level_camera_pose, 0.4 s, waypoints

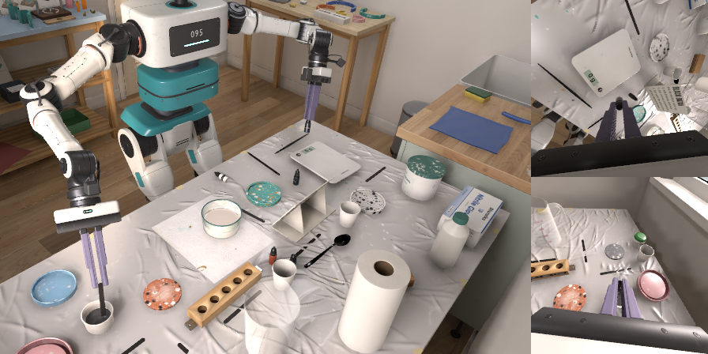R -301 765 611, 26 73 -64, -90 -6 -43, 9. L 207 718 1324, -7 90 -42, 37 -37 -85, 14. Base. Camera 903, 5 60 80, 100 -8 0
R425691403526573436410494457009 L552680581493590458537463415014 B500500500

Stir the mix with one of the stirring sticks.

R423691398526573436410494457006 L552679581493590458537463415010
